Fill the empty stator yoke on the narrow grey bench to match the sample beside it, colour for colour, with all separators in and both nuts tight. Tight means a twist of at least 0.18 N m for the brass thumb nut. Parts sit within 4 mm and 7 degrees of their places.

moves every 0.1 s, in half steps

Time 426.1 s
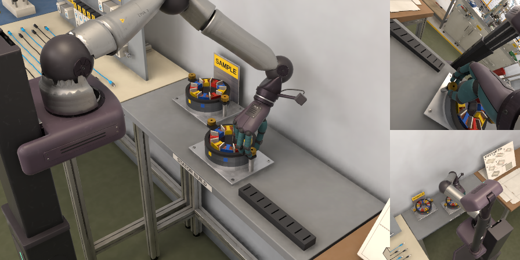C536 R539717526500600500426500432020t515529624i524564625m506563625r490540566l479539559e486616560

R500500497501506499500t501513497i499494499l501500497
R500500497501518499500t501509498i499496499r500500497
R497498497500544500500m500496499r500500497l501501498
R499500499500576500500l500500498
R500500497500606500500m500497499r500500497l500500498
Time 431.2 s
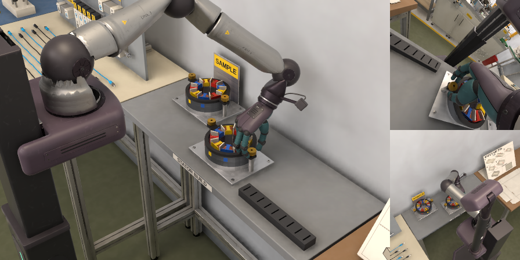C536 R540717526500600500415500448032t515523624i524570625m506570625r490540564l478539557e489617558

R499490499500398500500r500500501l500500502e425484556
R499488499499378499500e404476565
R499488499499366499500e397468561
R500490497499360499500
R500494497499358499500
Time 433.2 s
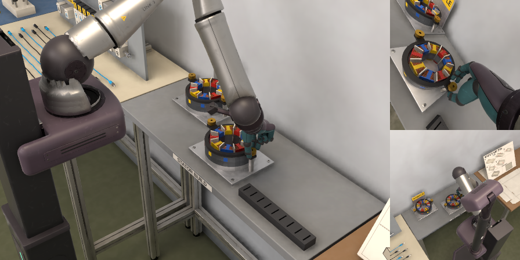C536 R540717526500600500541500591032t515523624i524570625m506570625r490540566l478539559e499592535

hold
hold
hold
Rt500504500i500496500m500495500
hold
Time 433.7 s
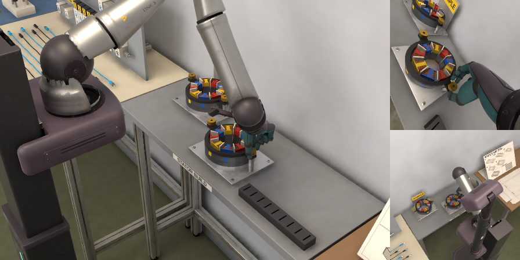C536 R540717526500600500538500592028t515525624i524568625m506568625r490540566l478539559e499593535

Ri500496500m500495500
Rt500503500i500496500m500495500
Rt500499500i500496500m500495500
Ri500496500m500495500
Rt500498500i500496500m500499500
Ri500495500
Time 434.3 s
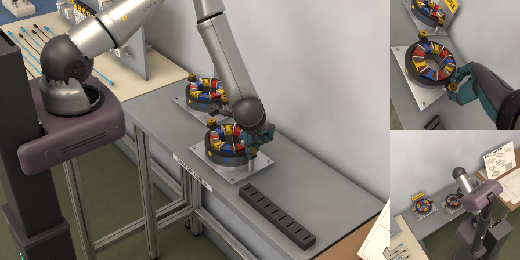C536 R540717527500600500538500592022t515525624i524561626m506562626r490540566l478539559e499593535

Rt501500500i500499500m500499499
Rt501513497i499495498m500493497r500500499
Rt502523493i498490496m499488495r500500497l501500497
Rt502520495i498491497m499490496
Rt502522493i498489496m499488495r500500497
Rr500500497l501501498
Rl501501498
Rr500500497l500501498
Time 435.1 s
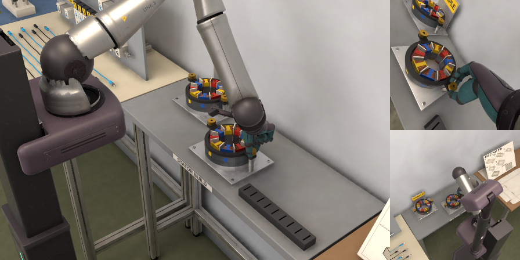C536 R540717526500600500538500592017t514528624i524560625m506560625r490540561l479540555e499593535

R499498499500520500500
R499498499500556500500r500501497l500500498
R499498499500582500500
R499498499500588500500t504523492l500501498
R499498499500578500500m499487494r499501499e468484533
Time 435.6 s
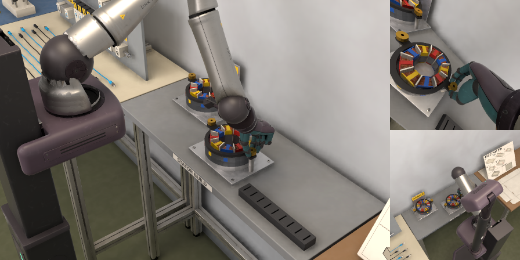C536 R540717526500600500565500576017t513528624i524560625m506560625r490541558l479540553e496589537

R498498496500568500500r499501499
R498498496500560500500t506527490i497489495m499485492l500501499
R498498496500556500500t506529488i497488495m500483491r500501499
R498498496500554500500t507530488i497487495m500482491
R498498496500554500500r500502499
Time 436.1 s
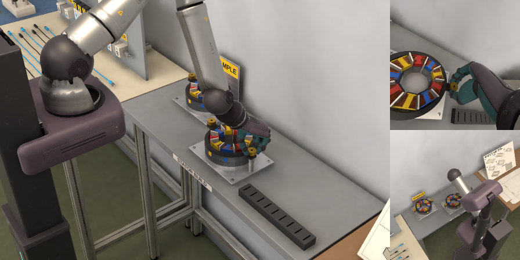C536 R540717527500600501593500537016t513529623i524559624m508562625r490542556l478542551e490588544

R498498496499554499500
R498498496497554500500e456508549
R498498496499552501500
R497498495500550500500t510530488i497489495m496480490
R497498495500546500500
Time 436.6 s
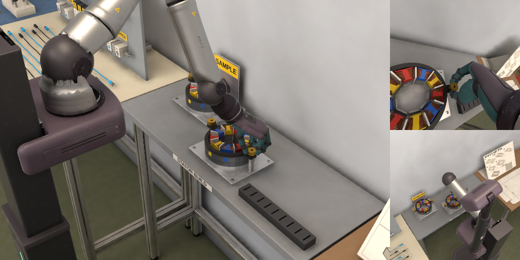C536 R540717527500600501600500495016t511529623i524558624m510562626r490543556l478542551e482588553

R497498495500542500500
R497498495499536501500t513530488m494479489
R497498495499528501500
R497498495499520501500
hold
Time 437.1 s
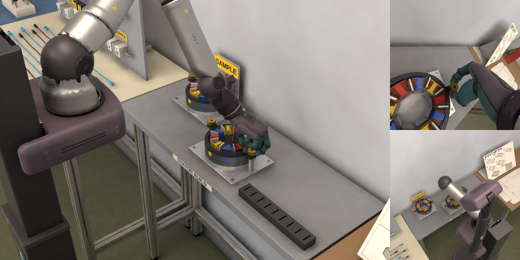C536 R540717527500600501596500471016t512529623i523558624m509563626r490543556l478542551e476591559

hold
Rt513530488i498489496m496478488
hold
hold
Rt513530487m493476487
